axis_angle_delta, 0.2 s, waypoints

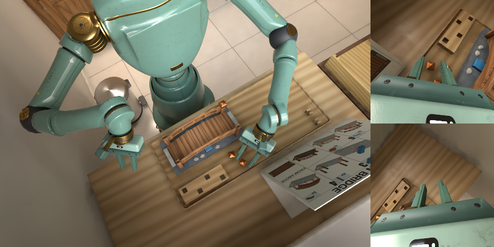R 498 -320 206, 45 -33 -83, -60 -80 -1, 30. L 639 45 57, 32 -60 -73, -89 -46 0, 40. Base. Camera 715 -136 923, -34 6 -94, 45 89 -11

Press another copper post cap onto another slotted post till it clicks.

right position: 0.0 0.0 0.0
left position: -0.1 0.0 0.0; rotation: 0.51 -0.51 0.69 0.1
base: 0.0 0.0 0.0
